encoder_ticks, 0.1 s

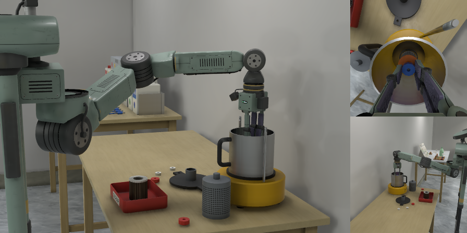R joints -49 113 93 76 67 93 -146, 804 101 198, 0 0 -100, 87 49 0, 29. Torso joints 614. Base. Camera 153 -1314 557, 27 95 -19, 96 -27 0
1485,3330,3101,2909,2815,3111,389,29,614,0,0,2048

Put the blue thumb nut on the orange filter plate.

1484,3315,3082,2911,2835,3123,596,24,614,0,0,2048
